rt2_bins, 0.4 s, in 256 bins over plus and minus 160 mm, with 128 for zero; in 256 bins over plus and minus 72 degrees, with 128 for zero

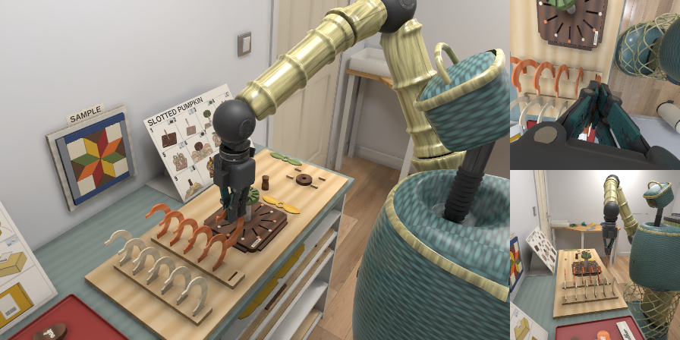R 473 170 232, 0 1 -100, -99 15 0, 3. Camera 37 721 803, 48 -69 -54, -82 -58 2

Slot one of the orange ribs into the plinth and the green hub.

0 148 109 143 126 125 52 254
